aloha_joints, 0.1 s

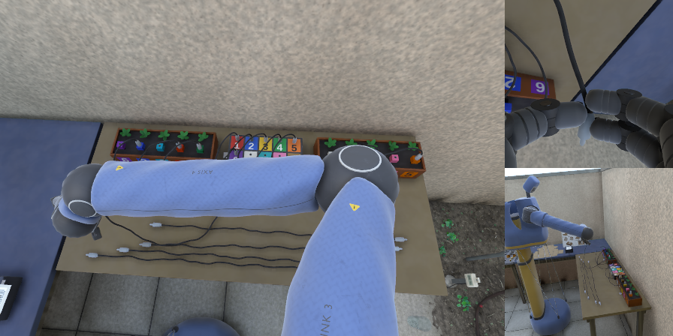R joints 70 23 -97 116 -45 -44 46, 645 184 218, 40 48 -78, -46 84 28, 0, tips 0 -14 159, 15 6 158, -15 12 160. Torso joints 926. Base. Camera 423 -279 927, 40 2 -91, 2 -100 -1
[1.215, 0.406, -1.687, 2.019, -0.790, -0.772, 0.805, 0.00, 0.000, -0.014, 0.159, 0.015, 0.006, 0.158, -0.015, 0.012, 0.160, 0.926, 0.000, 0.000, 0.000]

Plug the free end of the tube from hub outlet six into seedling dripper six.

[1.118, 0.448, -1.662, 2.025, -0.555, -0.900, 0.816, 0.00, 0.000, 0.001, 0.150, 0.015, -0.001, 0.154, -0.015, -0.003, 0.153, 0.926, 0.000, 0.000, 0.000]
